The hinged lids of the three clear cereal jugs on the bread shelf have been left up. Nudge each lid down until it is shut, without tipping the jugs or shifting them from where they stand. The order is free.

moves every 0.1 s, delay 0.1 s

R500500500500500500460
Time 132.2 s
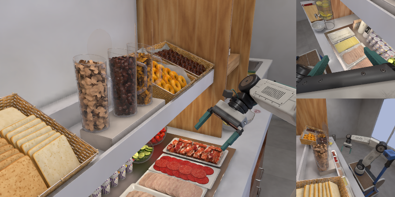C521 R550616456430563467441474576110

R498492502499502500460
R496479506498506500460
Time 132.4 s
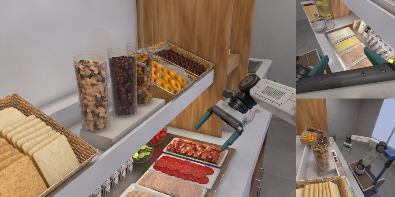C521 R550616456430563467441474577110

R493465510498511501500
R491456513497514502500
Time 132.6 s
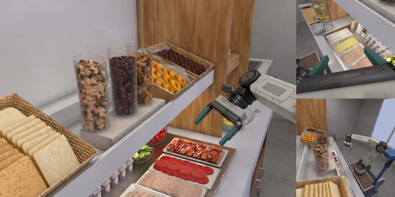C521 R549610458428563471446476581096

R489452516496514502460
R488451518496514501460
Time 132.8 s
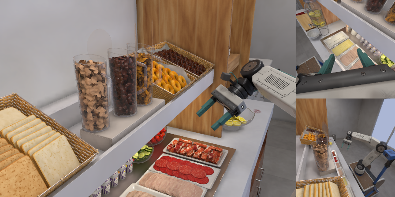C521 R547600461424561477456477587056

R488451518496515501460
R487452518496515502500
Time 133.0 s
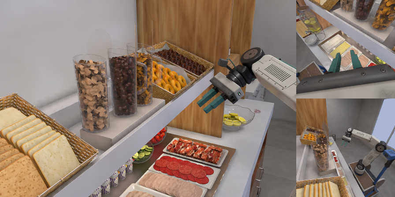C521 R544589465422561484465480591016

R486453520496515502500
R485452520497515502500
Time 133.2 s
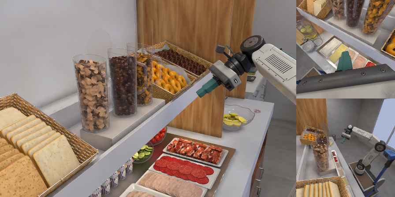C521 R541578469420559491476482595000

R485453521497516502500
R484454521496516502500
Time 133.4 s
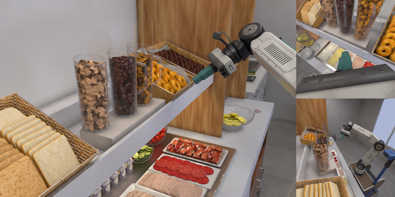C521 R538568474419558499487485598000

R483455522496517502500
R482456523496517502500
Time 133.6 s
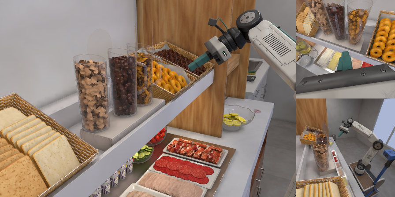C521 R534558478419558507500488599000

R482459523496517502500
R481462523496517502500
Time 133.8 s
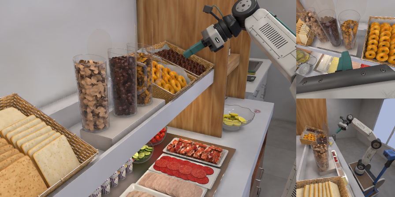C521 R530548483420557515513491599000

R481466521496517502500
R482472521496517502500
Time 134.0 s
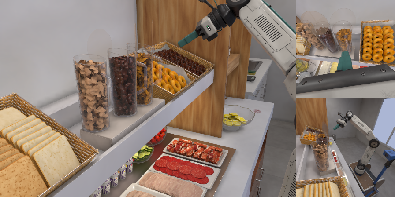C521 R526540488422557524525495597000

R485479517497515502500
R489487512497511501500
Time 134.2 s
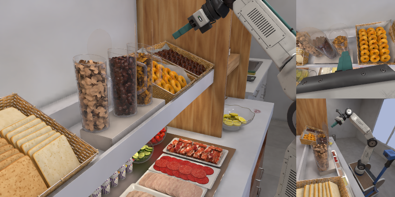C521 R522534492424557532537498593000

R494493506499506501500
R497498503
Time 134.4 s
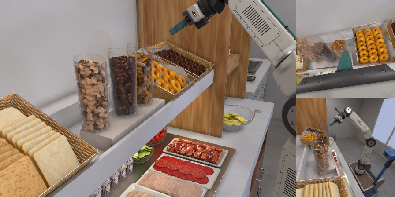C521 R520532495427558536544500590000

hold
R500500501500500500500
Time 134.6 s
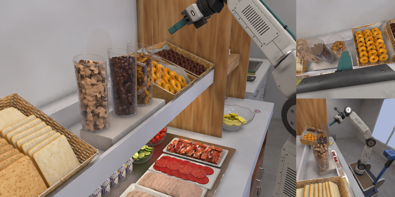C521 R520532495426557537544500590000

R501500500
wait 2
R490497499
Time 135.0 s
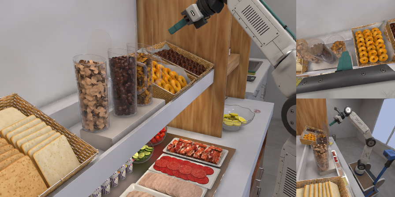C521 R520532495426557537545500590000

R479495498
R473496499
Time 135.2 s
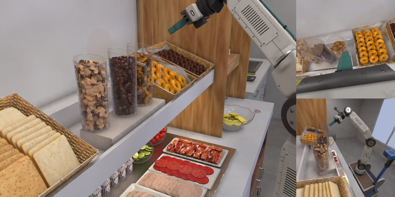C521 R519531495427557537545500589000

R473496499
R472499500
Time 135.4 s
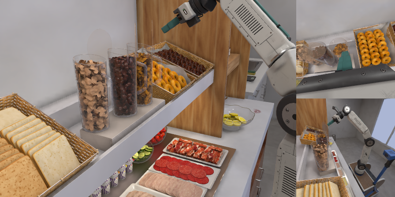C521 R513530494427557537545500590000

R471502501
R472505501
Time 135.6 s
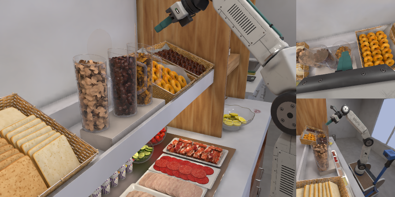C521 R506530494427557537545500589000

R474509501
R477514501
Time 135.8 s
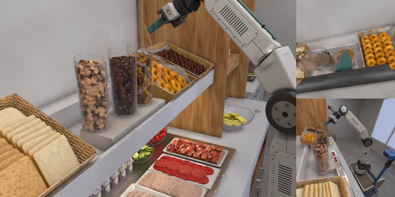C521 R500531495427557537545500589000

R481517501
R487516501
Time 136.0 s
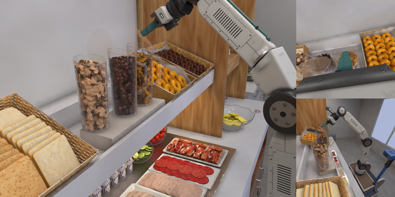C521 R495534495427557537545500590000

R491514500
R495511500
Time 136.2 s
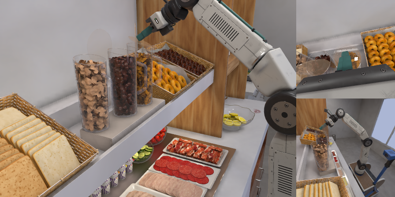C521 R492537495427557537545500590000

R498507500
R501500500
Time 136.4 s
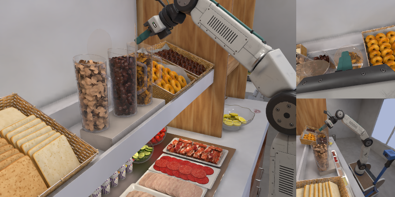C521 R490540495426557537545500590000

R502494499
R509485493499498499500
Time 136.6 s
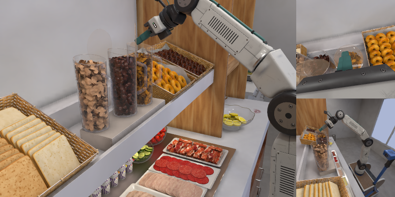C521 R490540495426557537545500590000

R515479485500496500500
R519482476500495500500
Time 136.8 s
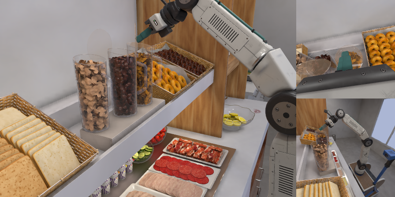C521 R492537494426557536543500590000

R519486467500494500500
R514490463500494500500
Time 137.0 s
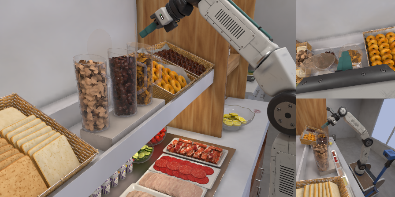C521 R496533489425557533540500592000

R508494463500494500500
R502497470500495500500
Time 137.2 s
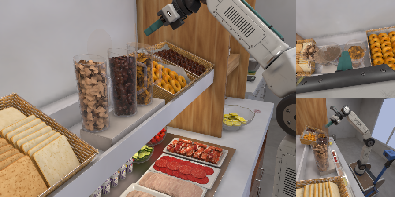C521 R500530481423557529536500593000

R499498479500496500500
R498500490
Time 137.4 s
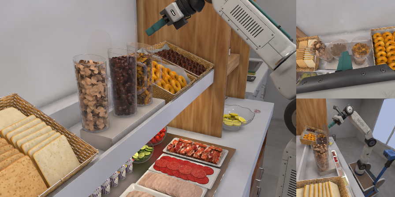C521 R500530474422557527532500595000

R499500497
hold
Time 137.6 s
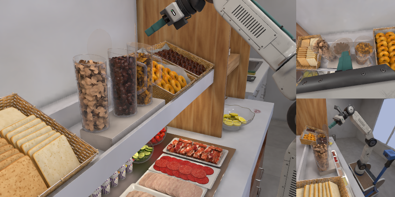C521 R500529471422557525531500595000

hold
R490499500
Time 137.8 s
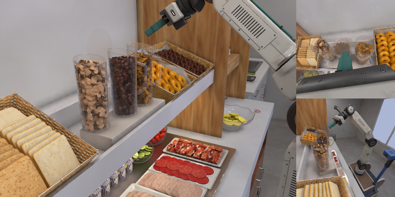C521 R500530471422557525530500595000

R479499501
R473502501
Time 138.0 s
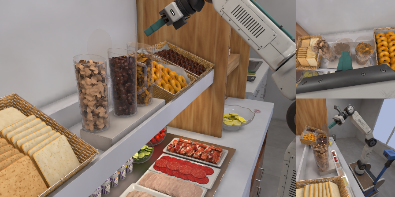C521 R498529471422557525530500595000

R473503500
R473506500
